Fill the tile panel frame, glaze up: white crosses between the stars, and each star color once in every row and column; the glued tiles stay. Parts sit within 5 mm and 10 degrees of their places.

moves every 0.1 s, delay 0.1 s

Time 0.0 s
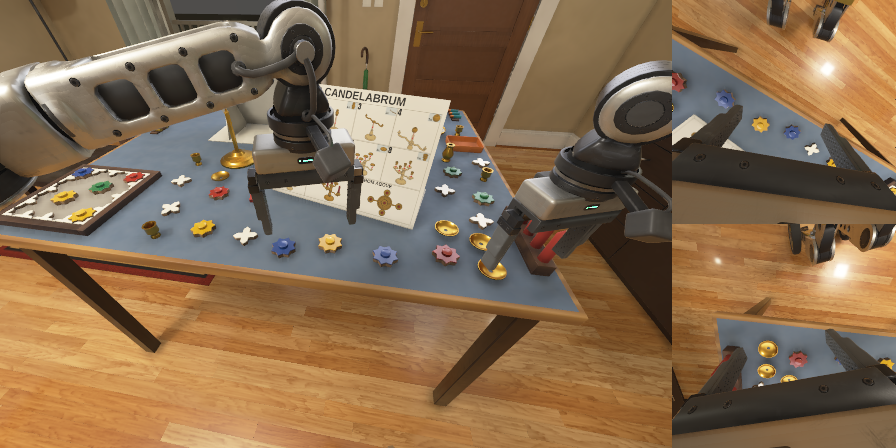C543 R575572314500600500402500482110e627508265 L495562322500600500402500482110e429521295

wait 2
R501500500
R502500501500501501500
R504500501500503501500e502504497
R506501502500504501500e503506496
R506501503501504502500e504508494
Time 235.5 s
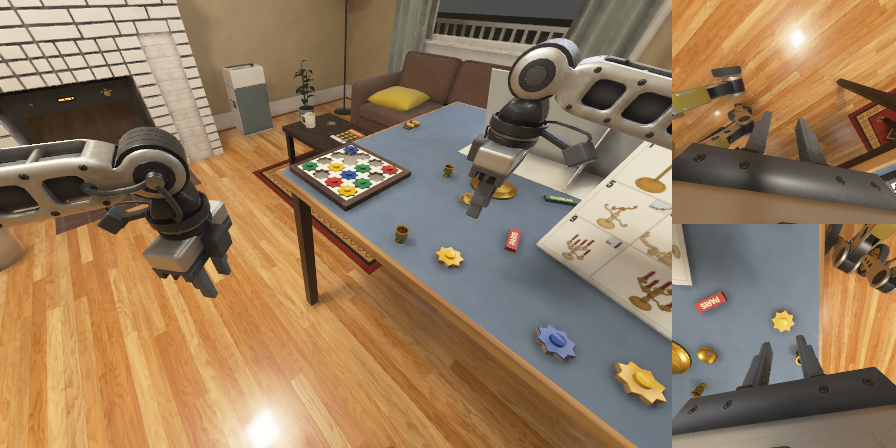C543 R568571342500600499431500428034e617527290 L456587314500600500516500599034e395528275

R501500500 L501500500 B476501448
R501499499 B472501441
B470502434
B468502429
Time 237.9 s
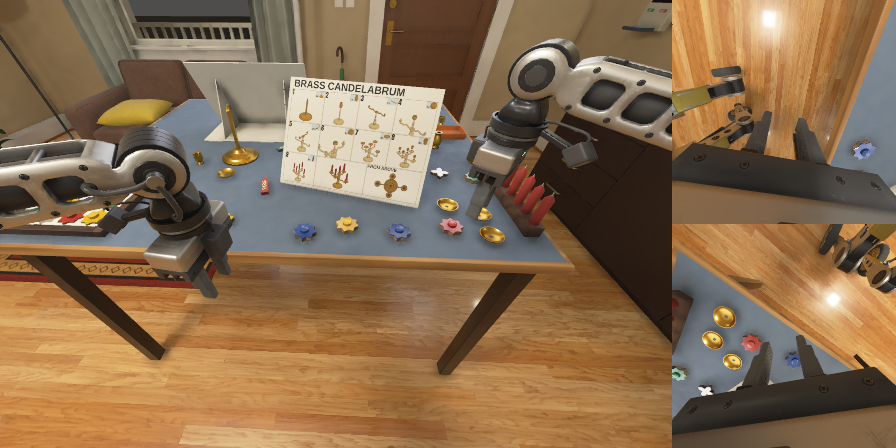C543 R568571342500600500431500428034e617527291 L456587314500600500516500599034e395528275

B563498474
B565498473
B566498473
B565499473
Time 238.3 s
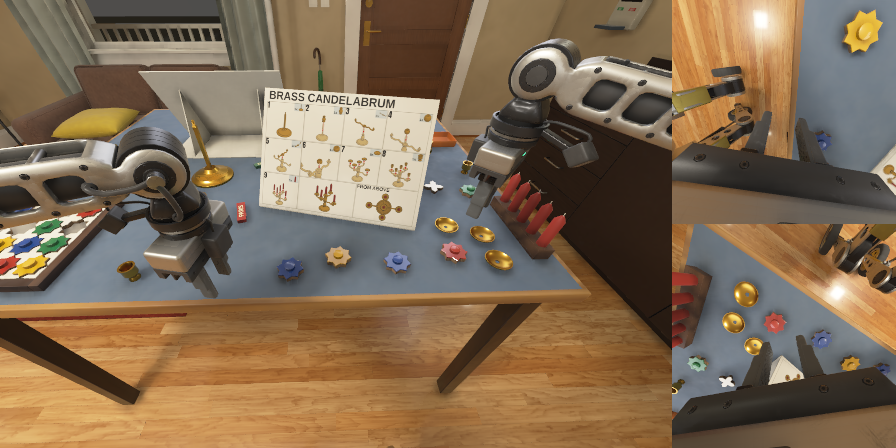C543 R568571342500600500431500428034e617527290 L456587314500600500516500599034e395528275

B562499475
B558499476
B552499479
B544499482
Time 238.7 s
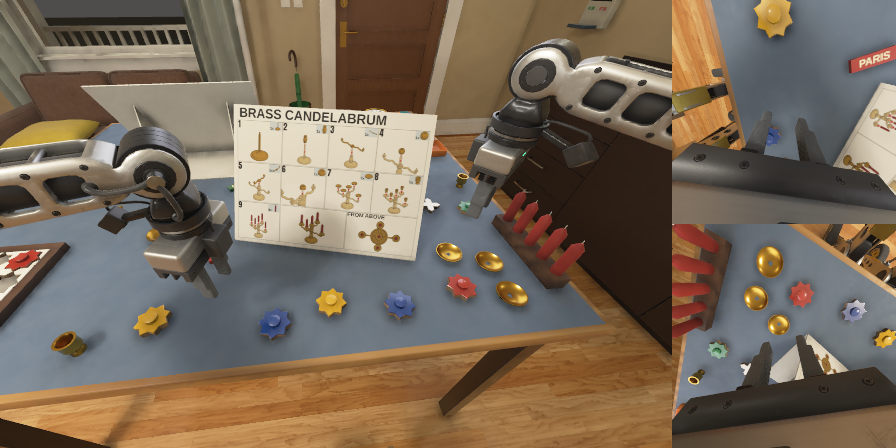C543 R568571342500600500431500428034e617527292 L456587314500600500516500599034e395528279

B536499485
B527499489
B516500493
B506500497
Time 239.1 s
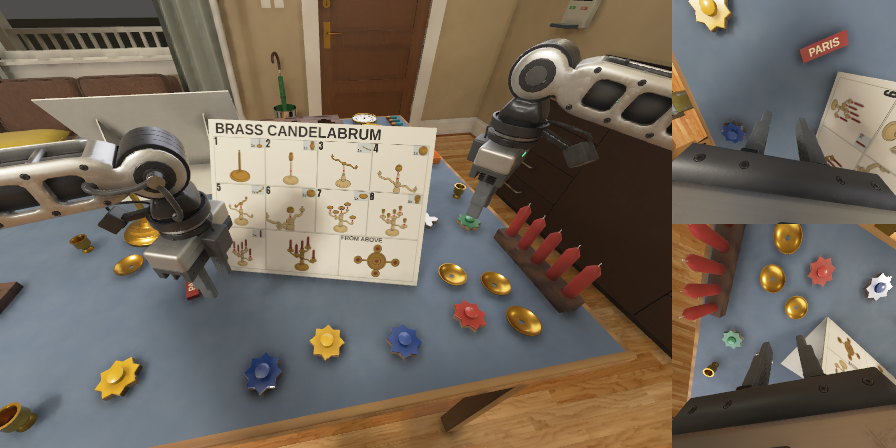C543 R568571342500600499431499428034e617527290 L456587314500600500516500599034e395528275

hold
hold
hold
hold
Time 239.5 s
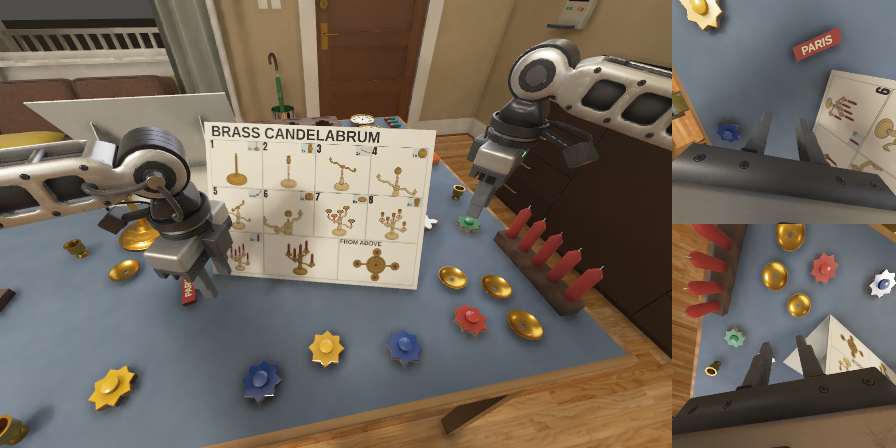C543 R568571342500600500431500428034e617527290 L456587314500600500516500599034e395528275

R502504505500500500521 L508500498500501500503
R505508511 L517501496500503500500
R509515520 L529502494500506500500
R510520527 L540502491500508500500
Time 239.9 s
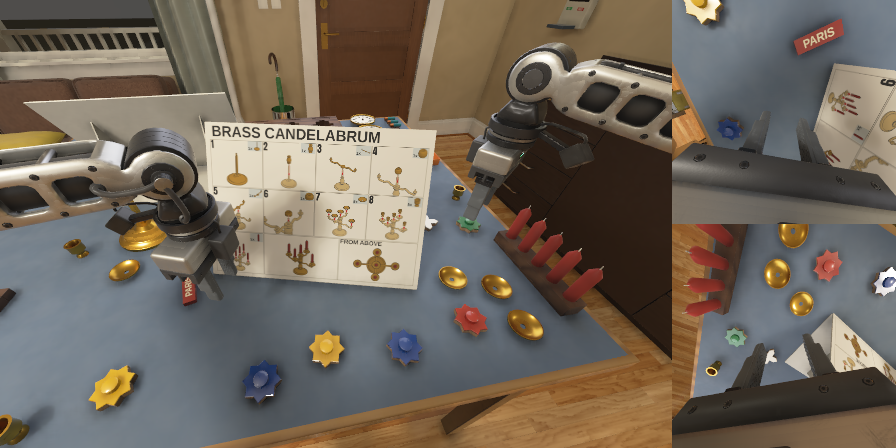C543 R569573344500600499431499428055e616527291 L460587313500600500518500598037e397528277

R509525534 L548503489500509500500
R507526539 L552503488500510500500
R498524541 L553503488500510500500
R489521541 L553503488500510500500
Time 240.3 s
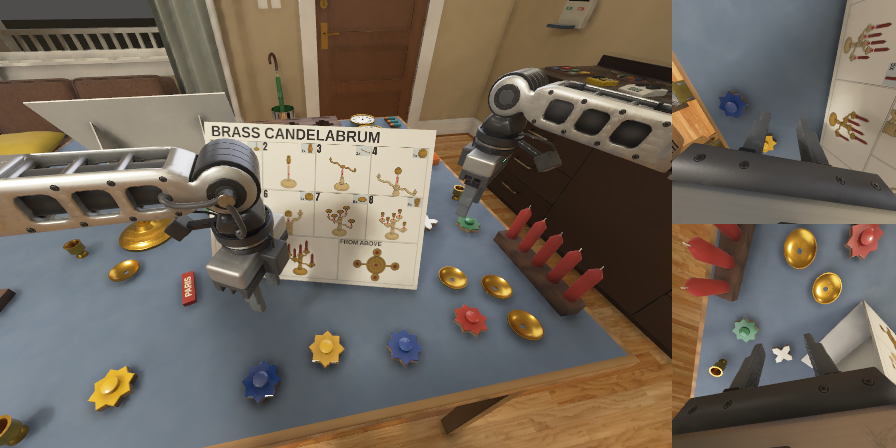C543 R573583359500600499431499428055e610531297 L480588308500600500532500595037e411529288

R481519536501501500500 L552503488500510499500
R477519528 L552502488500510499500
R480520515e478505512 L553502488500510499500
R487521504 L553503488500510500500
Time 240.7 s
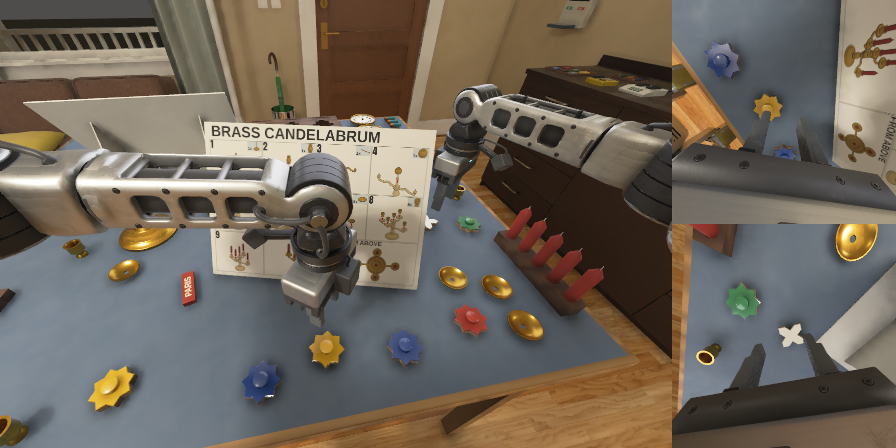C543 R566592374500600499430499428055e595535308 L503589303500600500546500589037e432531296

R493517499 L550505488500510500500
R496512497 L546507489500509499500
L536512491500507499500
R499501499 L525515494501506499500
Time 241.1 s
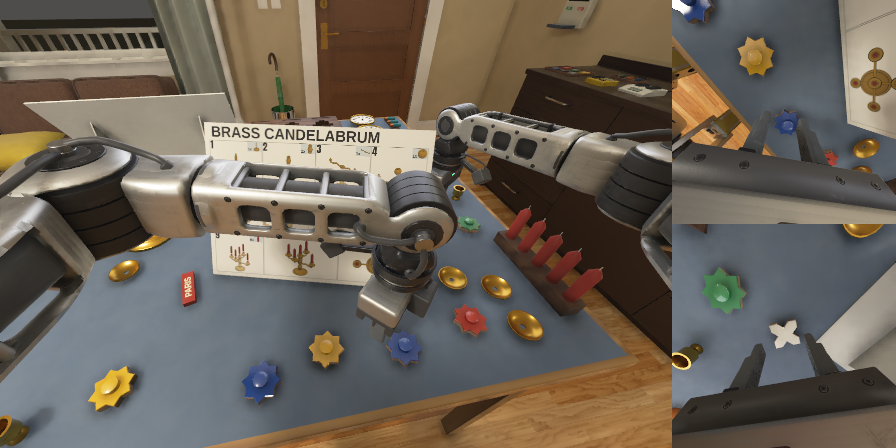C543 R562600374500600500430499428055e593537310 L525592298500600499558501581037e453533298

L513515498501504500500
L504513499500502500500
L500507500
hold
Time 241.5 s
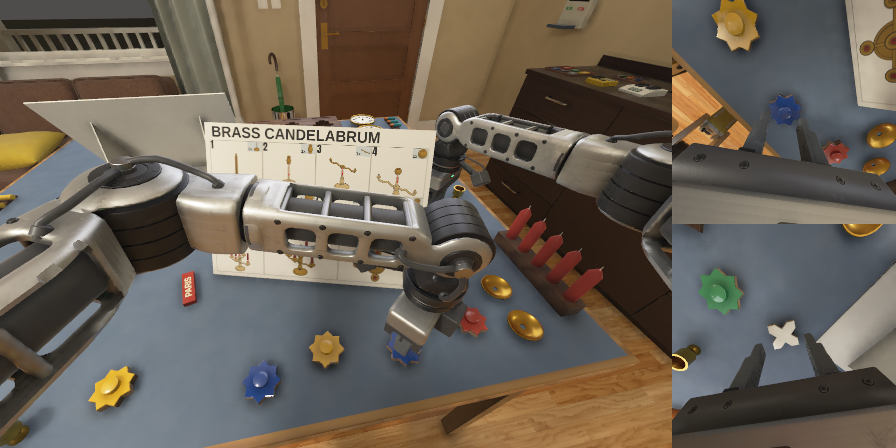C543 R562600374500600500430500428055e593537309 L532598296500600500564500577037e461536297

hold
hold
R501504500 L500504501
R501509499 L500508501
R500513499 L501511501
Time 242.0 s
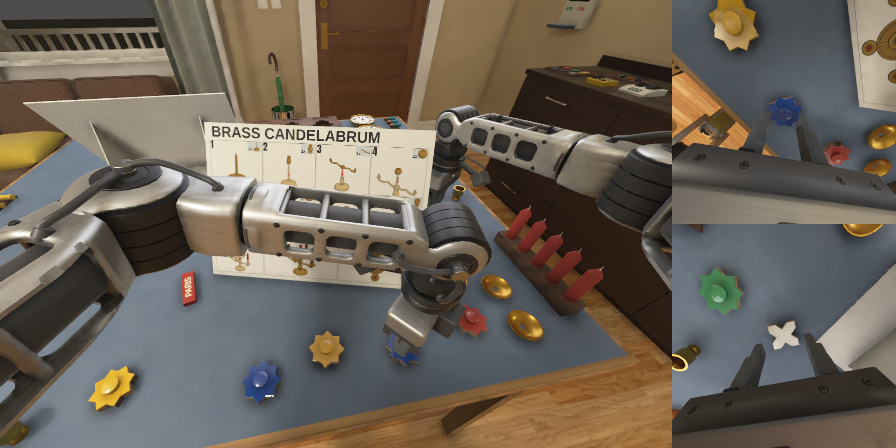C543 R562601374500600500430500428055e593538309 L532599296500600500563500577037e460536297

R500515499 L501512500
R500514500 L501511500
R500511500 L500509500
R500507500 L500506500
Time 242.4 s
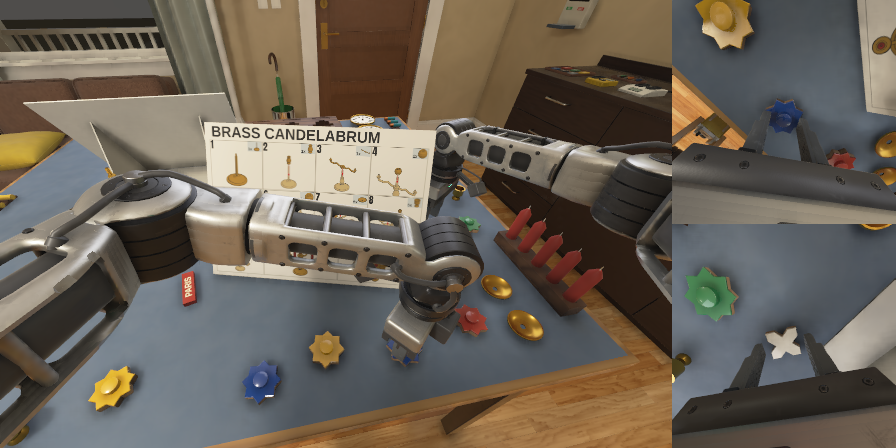C543 R562607374500600500430499428055e592540309 L532604297500600500563500577037e461539297

R500504500
L500501500
hold
hold
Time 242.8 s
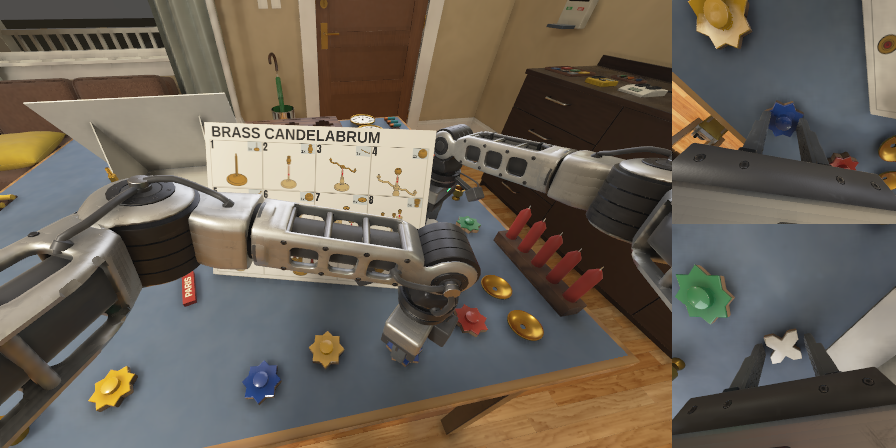C543 R562609374500600500430500428055e592541309 L532606297500600500563500577037e461540296

R500500500500500500460 L500500500500500500463
R500500500500500500460
R500500500500500500460
R500500500500500500490
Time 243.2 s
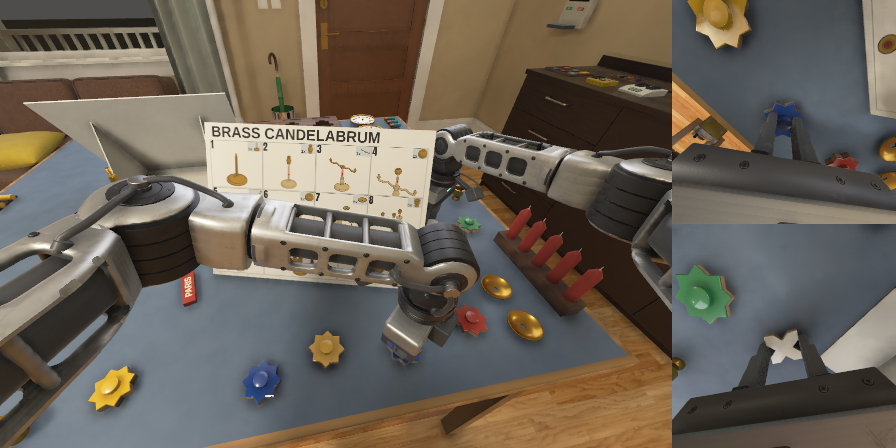C543 R562609374500600500430500428040e592541309 L532606297500600500563500577020e461540297

R500500500500500500490
R500500500500500500490
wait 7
L500500499
hold
hold
hold
R500493500 L500493500
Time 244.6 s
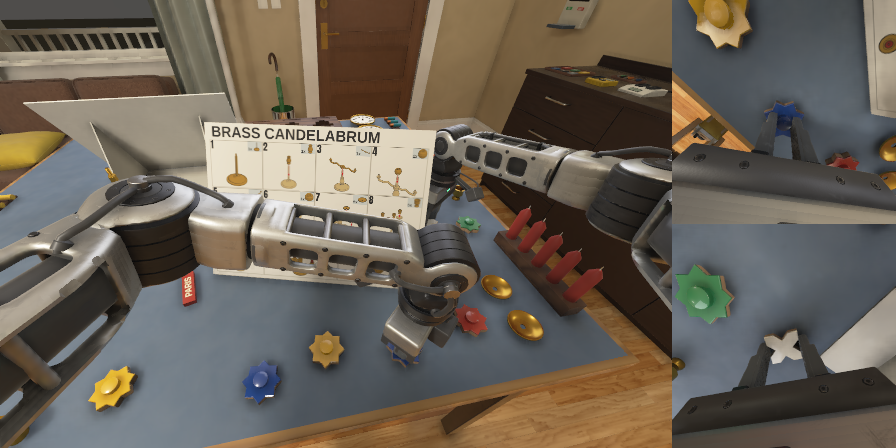C543 R562609374500600500430500428040e592542309 L532606296500600500563500577020e461540296

R501484500 L499483500
R502473497500505500500 L494471500500499500500
R504466491500509500500 L486464500500498500500
R511467479500512500500e526482487 L472467500500498500500
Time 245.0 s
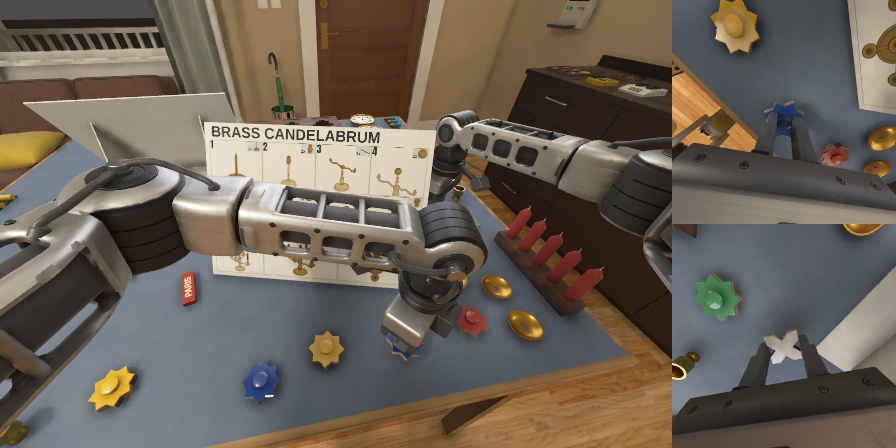C543 R562600373500600500427500432040e594539309 L530597296500600500563500578020e459536297

R517473468500514500500e534485479 L459476499500498500500
R521483460499514500500 L450487499500498500500
R522492456499514500500 L447495499499498501500
R516495453499514500500 L447500499499498501500
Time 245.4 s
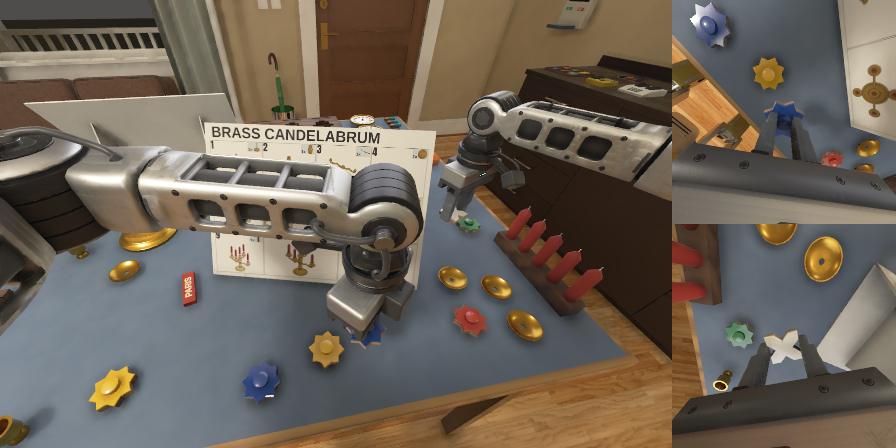C543 R570590358500600501414500448040e608533300 L512588296501600501560499580020e442530298

R507492452499514500500 L447501499500498501500
R493486454499514500500 L446501499500498500500
R481482458499514500500 L446500499499498500500
R472480465499514500500 L446500500499498501500
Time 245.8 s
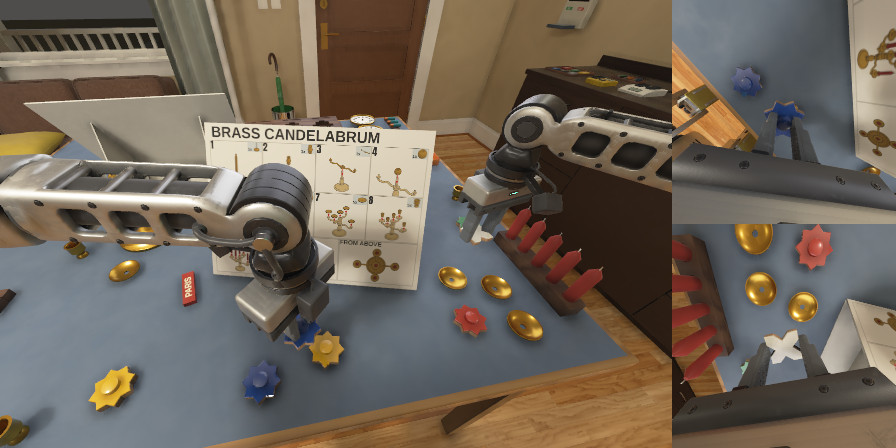C543 R571585338500600501405501468040e620532286 L488588296501600501558499582020e419530292

R466479470499514501500e498498504 L446501500500498501500e453496468
R464480476499513501500e491492513 L446501499500497500500e474496482
R465482479499512500500 L447500499
R471484484499510500500 L446500499500498499500
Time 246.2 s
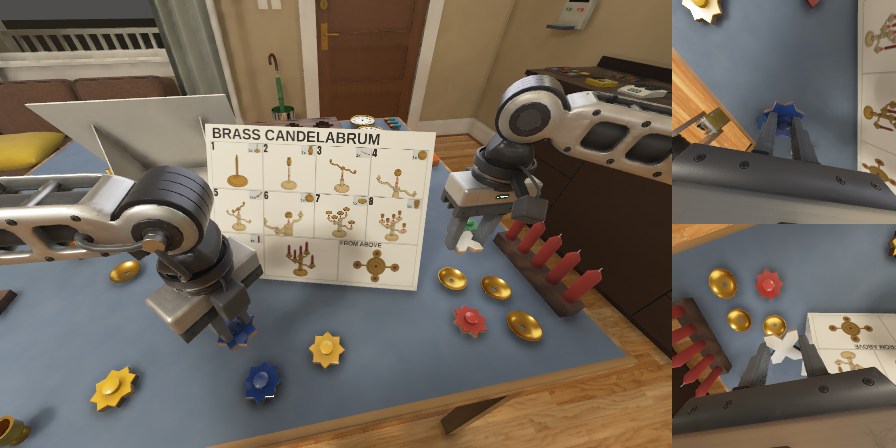C543 R556577326500600500401500488040e619530288 L465588296499600500555500584020e398529278

R477487487500508500500 L446500499500498500500
R484491491500506500500 L447500499500498501500
R489495494499504501500 L447500499500497501500
R494497497 L447500499
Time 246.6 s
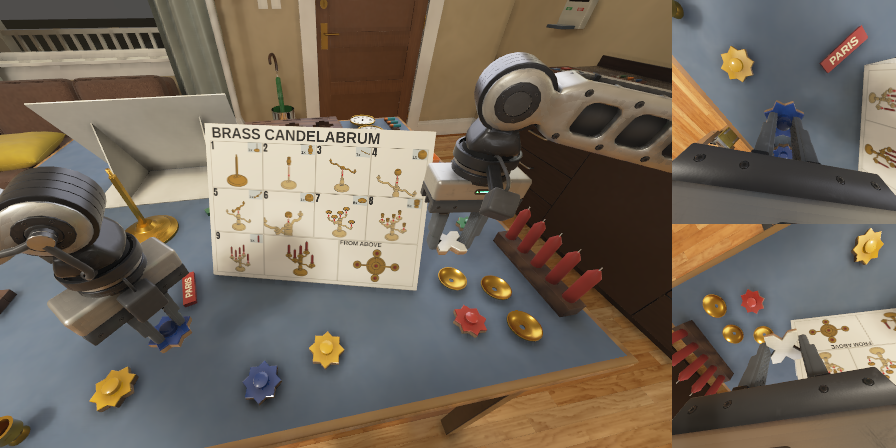C543 R547571321500600500400500499040e614528294 L441588295501600500552499585020e382529257

R499499500500500500500 L447500500500498500500
L447500500500498500500
L446500499500498501500
L447499499500497501500
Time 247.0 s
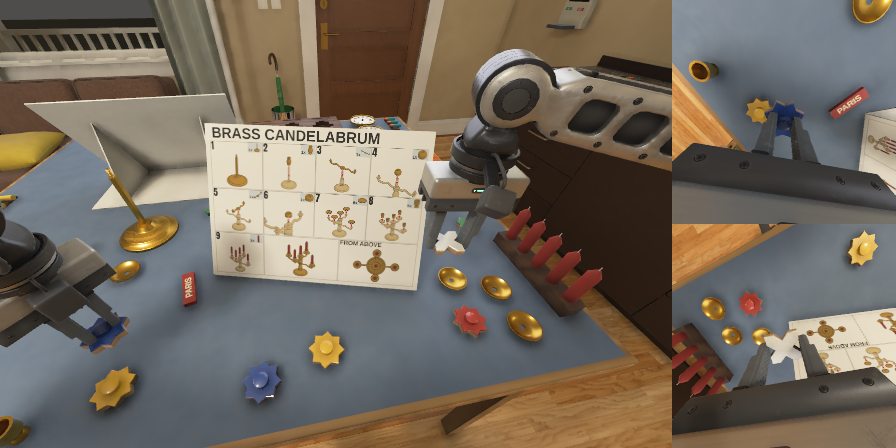C543 R547571320500600500400500500040e613527295 L417588295501600500549500587020e376530238

L447499499
L447500500500498500500
L447500500500498500500
L447500499500498501500
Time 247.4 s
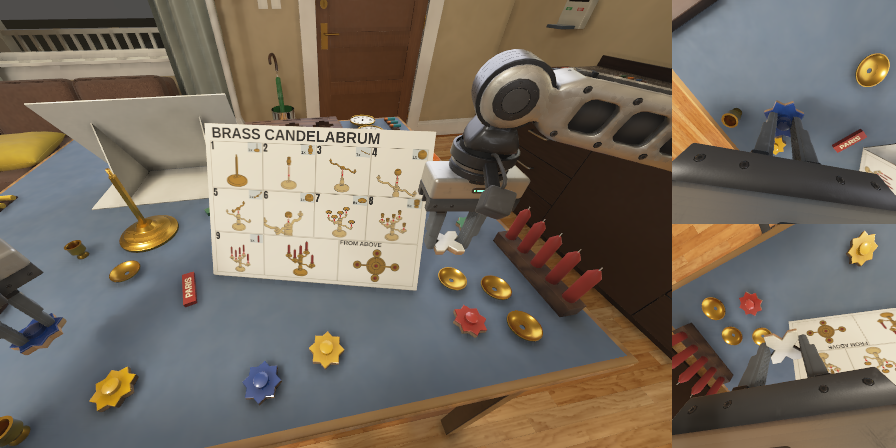C543 R547571320500600500400500500040e613527295 L394588294501600500546500589020e375530226

L447500499500498501500
L446500499500497501500
L446500500
L447500500500498501500
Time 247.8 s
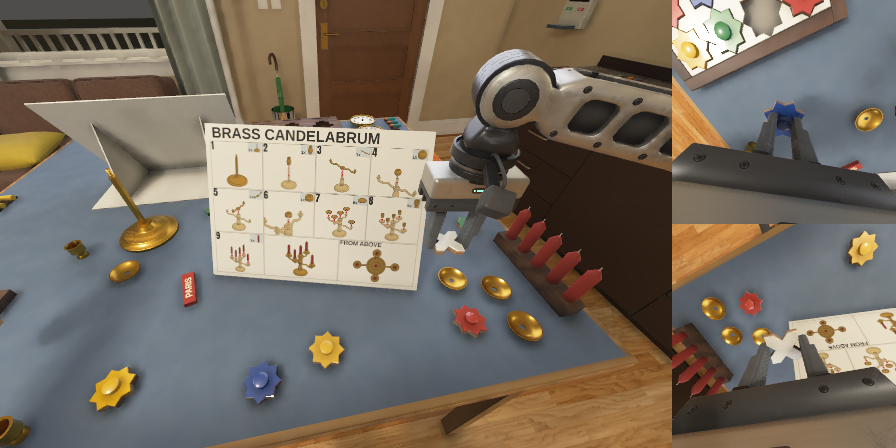C543 R547571320500600500400500500040e613527295 L370588294501600500543500590020e375530222

L448500500500498501500
L450502500500498500500
L454505500501498500500
L464511500501498501500
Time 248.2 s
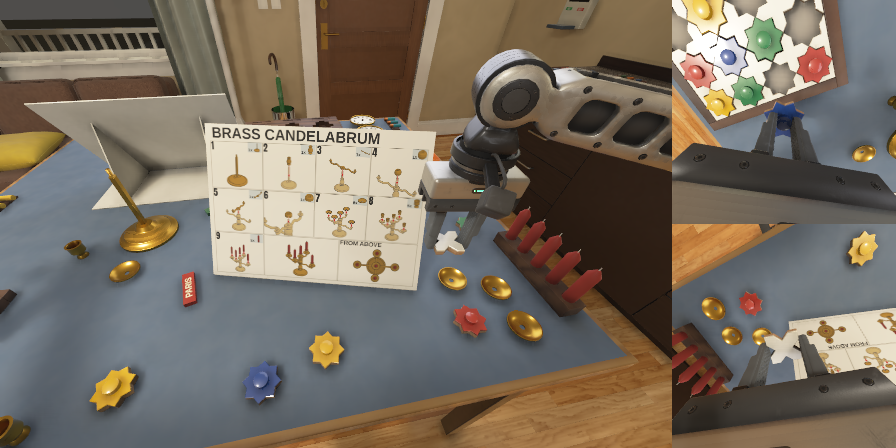C543 R547571320500600500400500500040e613527295 L347589293501600500540500592020e375531226

L476516500
L489517501
Re500500499 L497513502e500498505
L501507501
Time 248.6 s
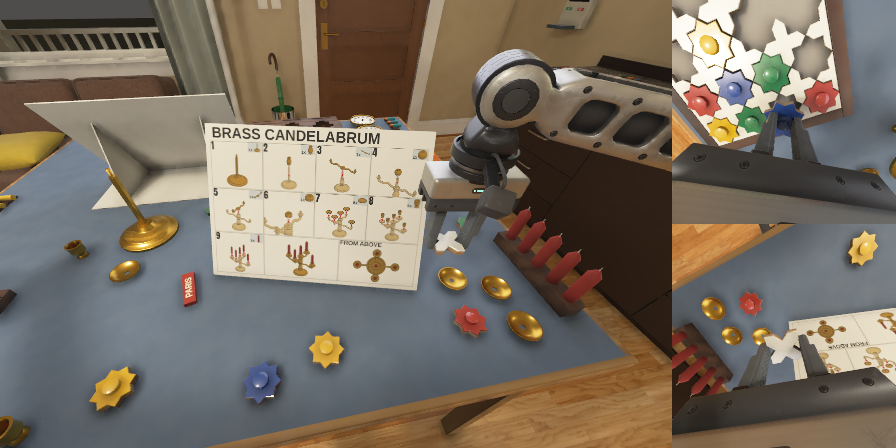C543 R547571320500600500400500500040e613527295 L338595293500600500539500592020e375532231

L501501500500499500500
hold
hold
hold
L500503501
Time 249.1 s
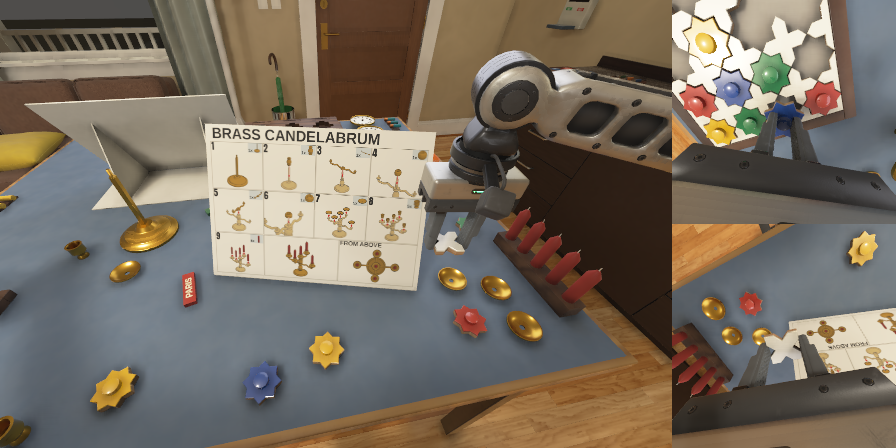C543 R547571320500600500400500500040e613528295 L338597293500600500538500592020e375532232

L500506501
L500508501
L500509501
L500509500
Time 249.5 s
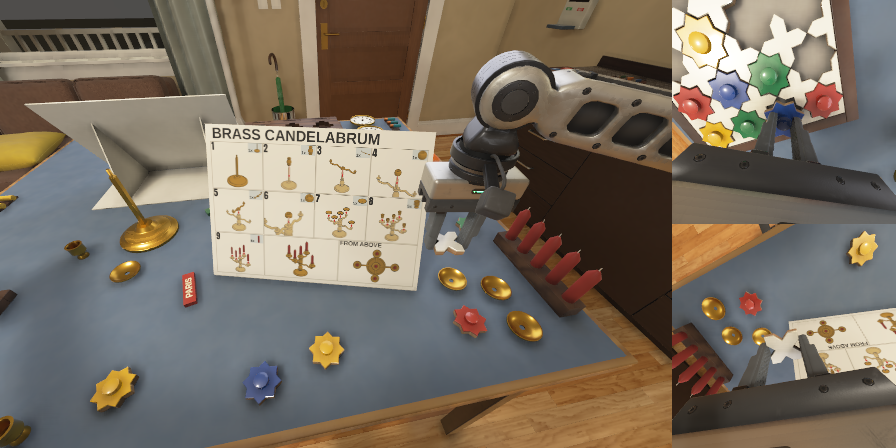C543 R547571320500600500400500500040e613528295 L338599294500600500538500592020e375532233

L500508500
L500506500
L500506500
L500505500
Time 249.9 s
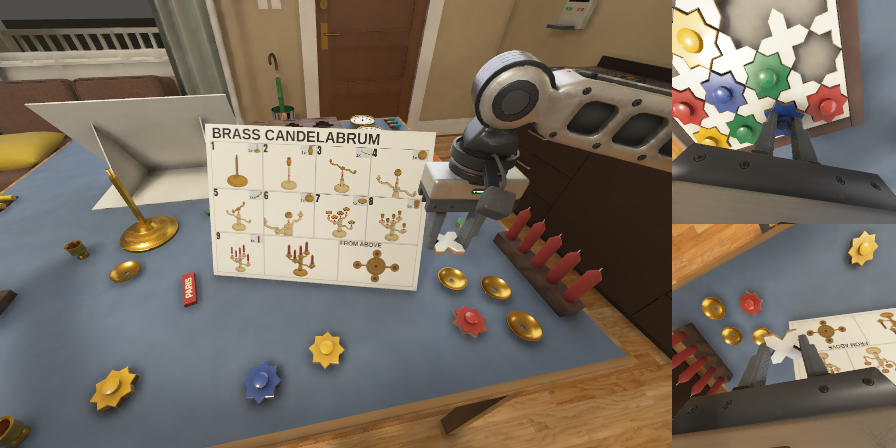C543 R547571320500600500400500500040e613528295 L338603294500600500538500592020e375533233

L500504500
L500502500
hold
hold
L500501500500500500514
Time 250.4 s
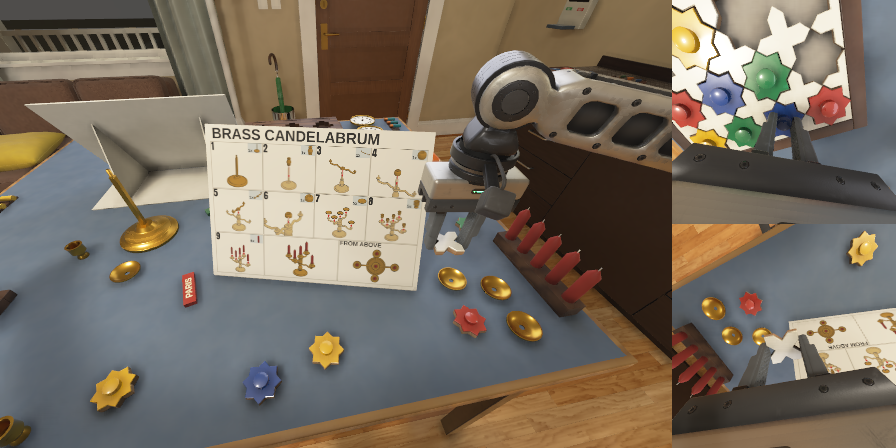C543 R547571320500600500400500500040e613528295 L338604294500600500538500592020e375534234

hold
hold
hold
L500498500
L500493500
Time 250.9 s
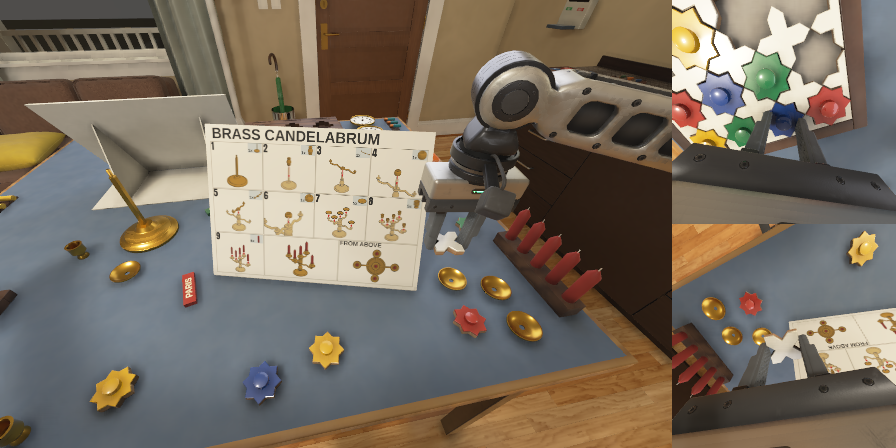C543 R547571320500600500400500500040e613528295 L338604294500600500538500592034e375534234

L500484500
L500475500
L500473500
L500475500
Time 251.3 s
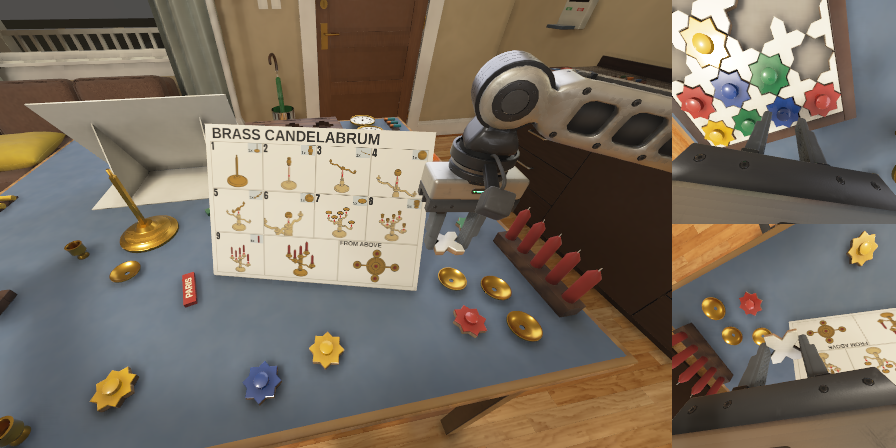C543 R547571320500600500400500500040e613528295 L338596294500600500538500592034e375532233

L500480499
L500486500
L500492500
hold
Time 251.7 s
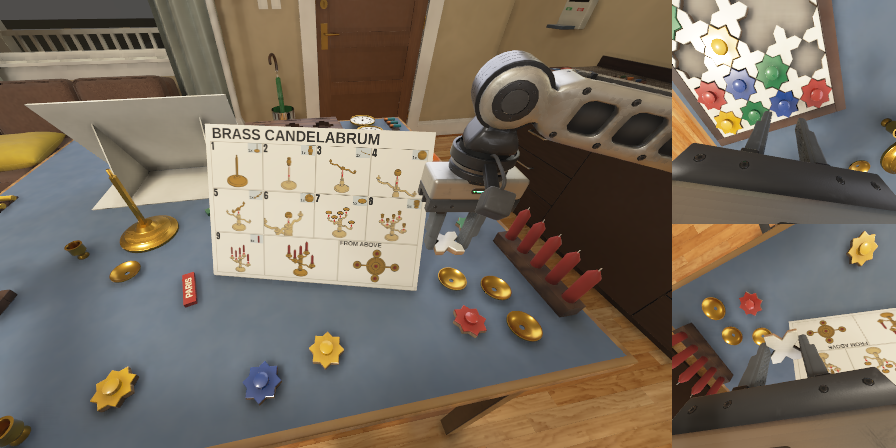C543 R547571320500600500400500500040e613528295 L338588294500600500538500592034e375530232

hold
hold
B499500502
B498500509
B497500518
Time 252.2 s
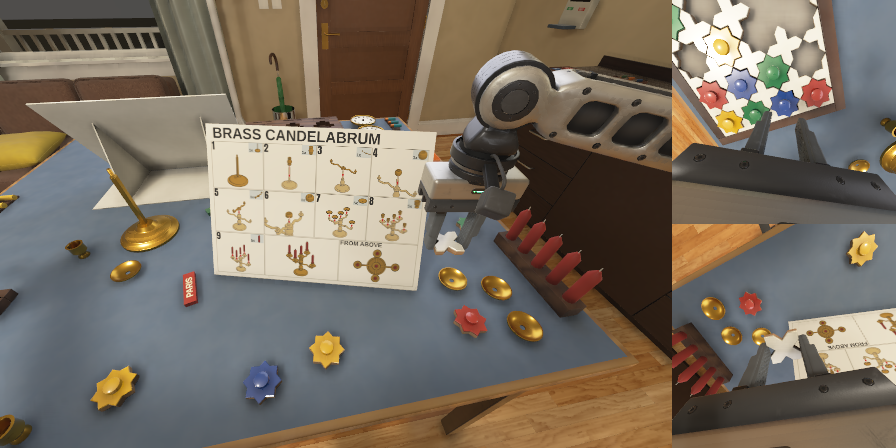C543 R547571320500600500400500500040e613528294 L338588294500600500538500592034e375530232

B496500527
R499500500 L499500499 B495500536
B494500545
L499500499 B492499553
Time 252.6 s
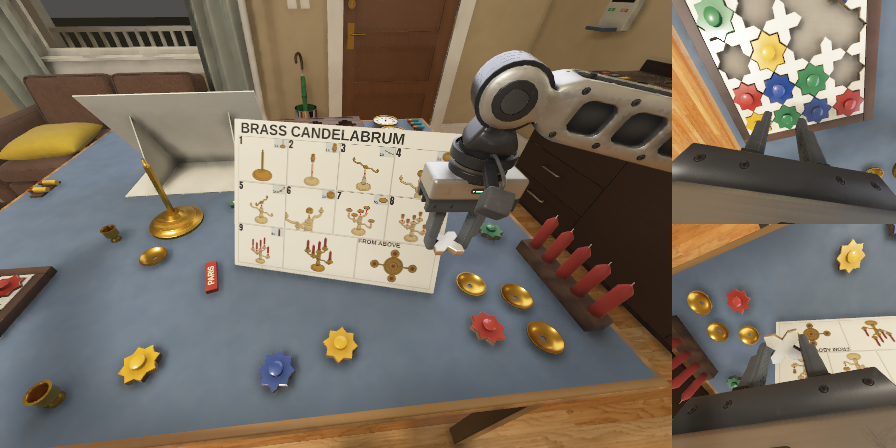C543 R546571320500600500400500500040e614528293 L338588293500600500538500592034e375530234

R499500500 B491499559
L500500499 B491499565
B490500570
B489500574
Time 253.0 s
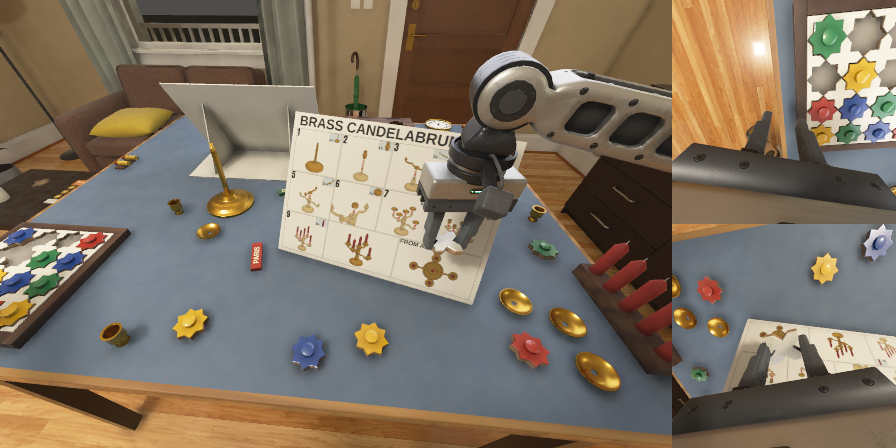C543 R546571321500600499400500500040e615528292 L338588293500600500538500592034e375530235

L500500499 B489499577
B489499579
R500500500 B489499580
B488499579
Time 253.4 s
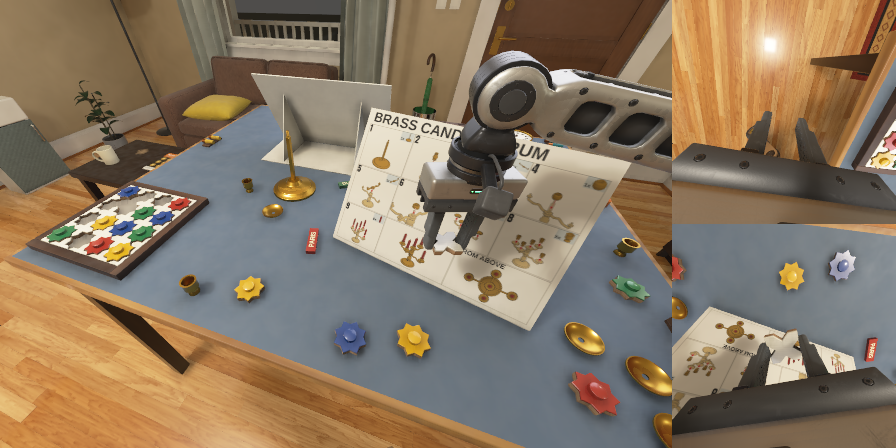C543 R546571321500600499400500500040e615528292 L338588293500600500538500592034e375530236

B488499578
B489499575
B490499571
B491500566
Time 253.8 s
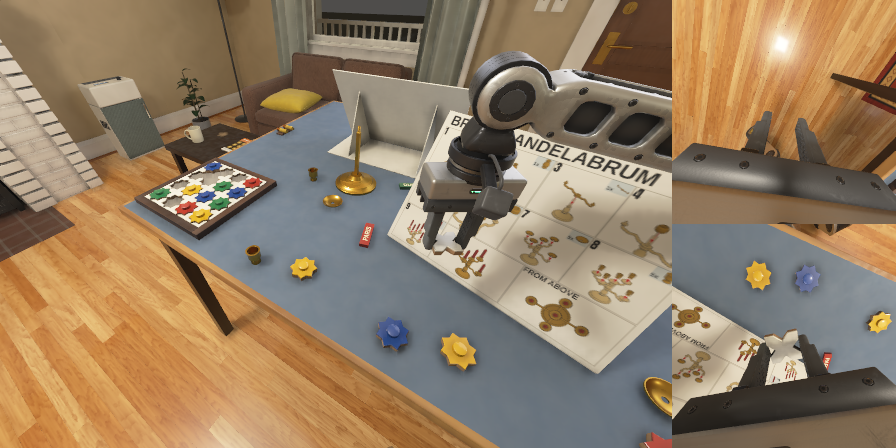C543 R546571320500600499400500500040e615528293 L338588293500600500538500592034e375530235

B492500561
B492500554
R501500500 B493499546
L501499501 B494499538
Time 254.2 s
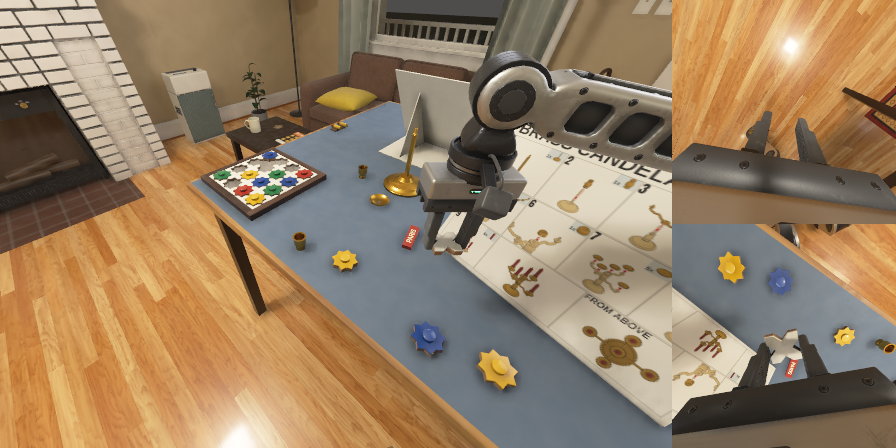C543 R546571320500600499400500500040e614528294 L338588293500600500538500592034e375530234

B496500530
B497500521
R500500500 L500501501 B499500512
L501500502 B502500506
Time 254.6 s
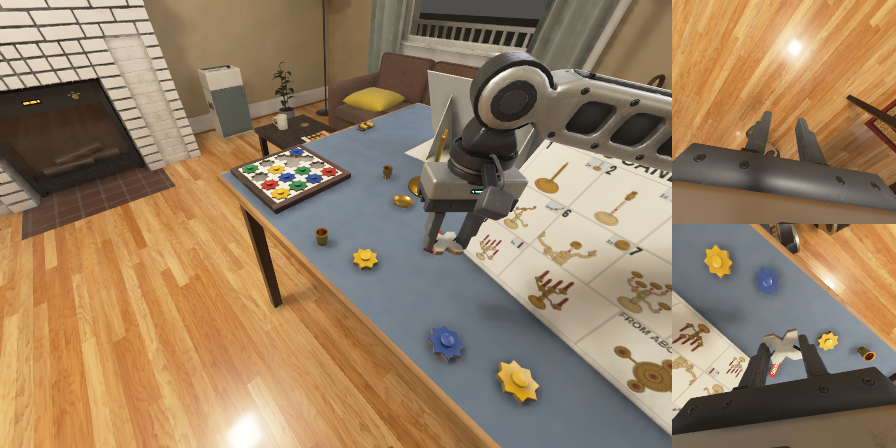C543 R546571320500600500400500500040e613528294 L338588293500600500538500592034e375530232

R501500500 B510500509
B521501521
L499501499 B533501534
B543502544
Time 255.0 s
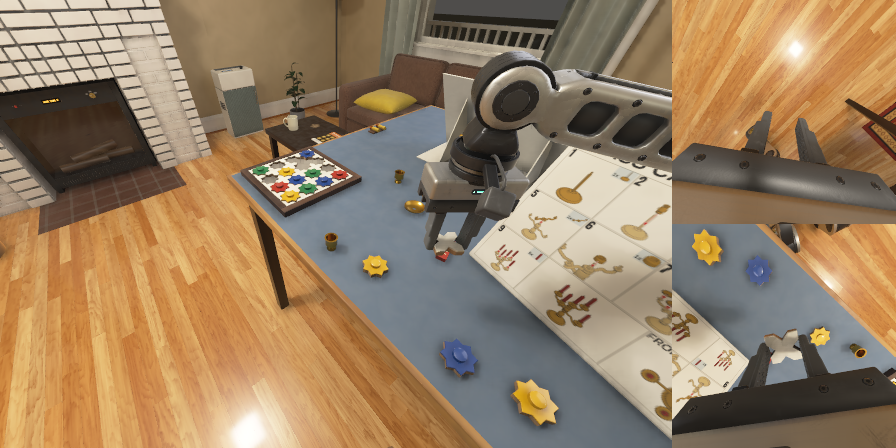C543 R546571320500600500400500500040e614528292 L338588294500600500538500592034e375530232

R499501501 L499501500 B552502552
L499501500 B558503558
B562503562
B563504564
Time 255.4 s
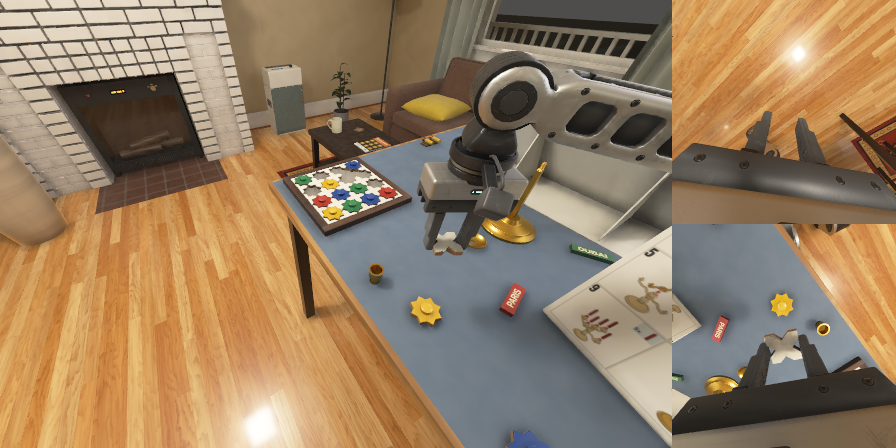C543 R546571320500600500400500500040e615528289 L338588293500600500538500592034e376530231

B563504564
B560504562
B555503557
R500499500 B548502549
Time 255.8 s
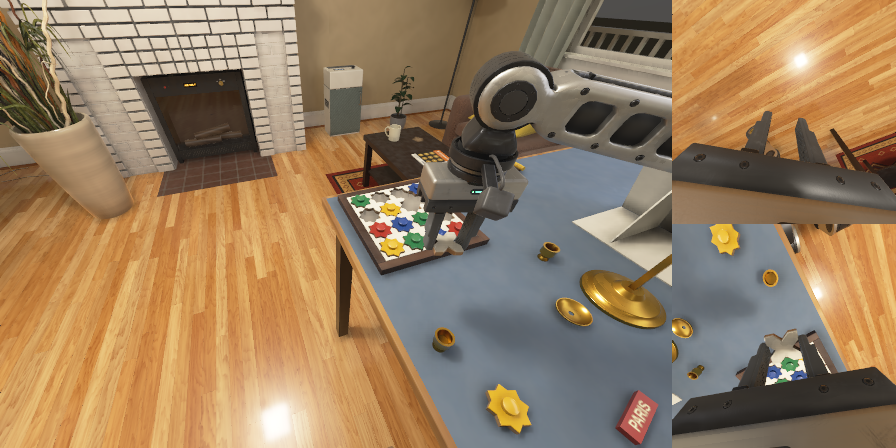C543 R546572320500600499400500500040e615528289 L338588293500600500538500592034e376530231

B539502540
B529501529
L500499500 B518500518
hold
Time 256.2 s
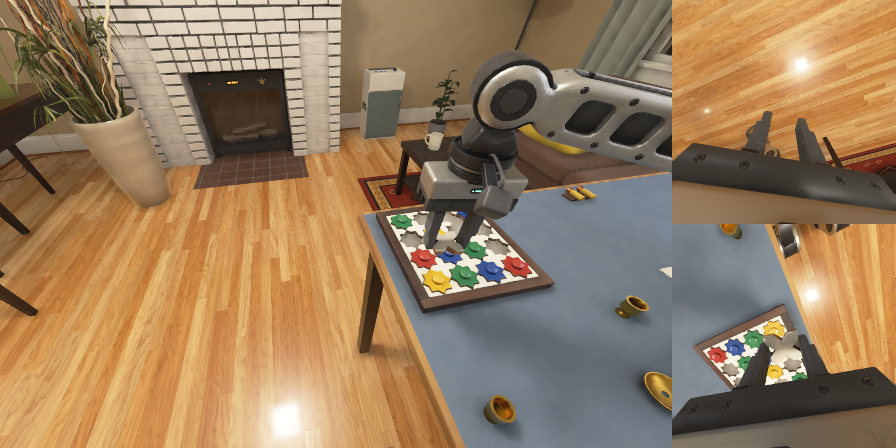C543 R546571320500600499400500500040e614528293 L338588293500600500538500592034e376530231

R502500498 L501499501
R501499498
R500500500 L500500500
hold
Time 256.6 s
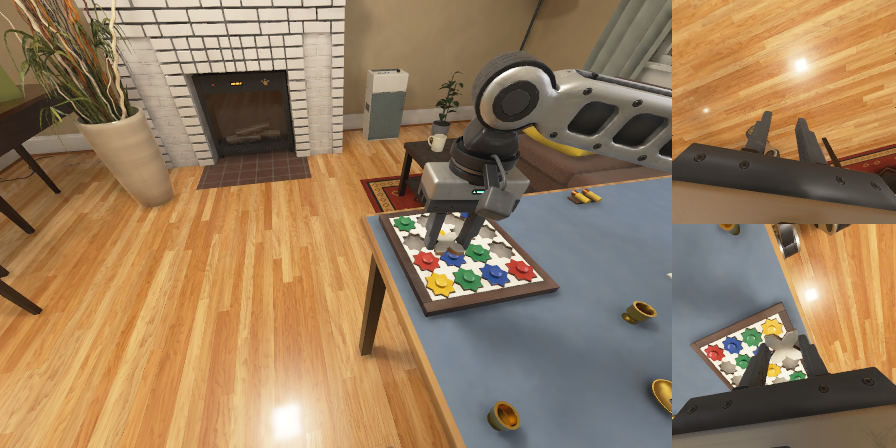C543 R546571320500600500400500500040e613528295 L338588294500600500538500592034e375530232

hold
R501500501
R505502506500502500500
R510505512500504500500
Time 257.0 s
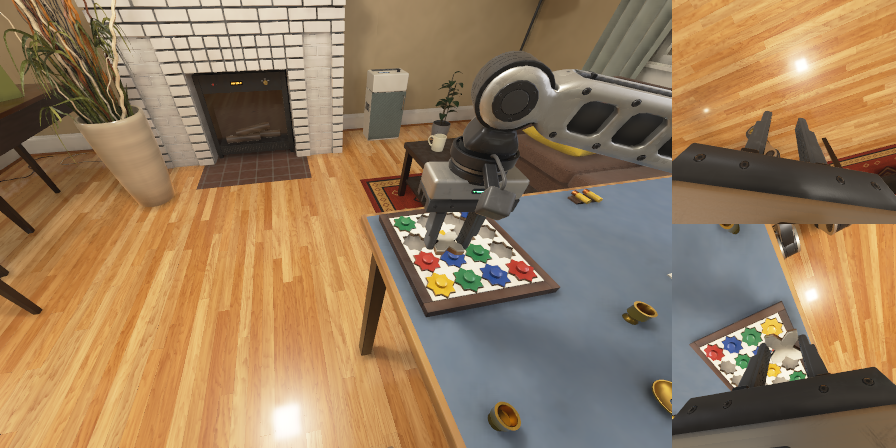C543 R547571321500600500400500500040e613528295 L338588294500600500538500592034e375530232

R518509522500507500500
R525513531500511500500
R529516537500513500500
R531516540501513500500
